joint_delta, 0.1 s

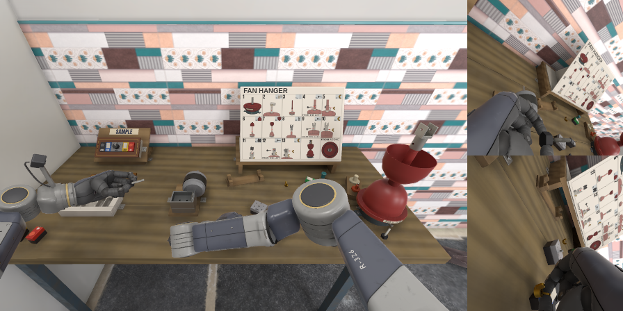R joints -13 78 -112 65 47 -101 90, 509 -17 774, -2 -56 -83, 97 -22 13, 0, tips 17 39 105, 19 51 107, 6 44 64, -10 41 57, -21 41 52. L joints 70 56 -64 71 120 -71 22, 542 274 969, -7 -99 -12, -97 4 24, 5, tips 17 -32 107, 18 -60 108, 6 -45 63, -10 -43 56, -22 -42 51. Torso joints 501. Base. Head 0 36. Camera 121 3 1378, 81 0 -59, 0 -100 0

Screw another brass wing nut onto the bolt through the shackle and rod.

R572531503642466514582500t502514492i503487491m500501499r499501500l500501499 L500495498498498500495495t501485492i504518488m500500500r500500500l500500500 T505 B500500500
